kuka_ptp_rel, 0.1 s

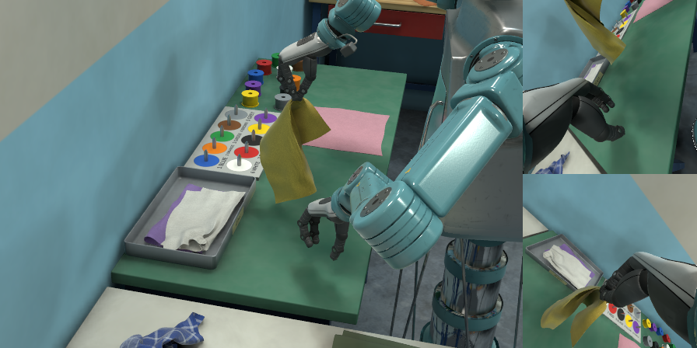R joints 100 28 -95 131 54 -97 104, 408 -79 284, 5 -4 -100, 100 -6 6, 0, tips 14 37 124, 21 43 123, 4 48 125. L joints 57 57 -104 133 7 -50 63, 309 137 65, 3 -3 -100, -77 64 -4, 42, tips 15 -19 124, 21 -75 126, 4 -75 125. Torso joints 390. Base. Camera 229 1361 917, 15 -86 -49, -98 -18 2

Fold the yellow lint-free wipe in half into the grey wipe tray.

R: PTP_REL {A1 0.17, A2 -0.21, A3 0.23, A4 -0.45, A5 0.73, A6 -0.09, A7 -0.45}
R: GRIP(0.1)
L: PTP_REL {A1 -0.20, A2 0.25, A3 -0.08, A4 -0.15, A5 -0.57, A6 0.68, A7 -0.21}
L: GRIP(47.2)
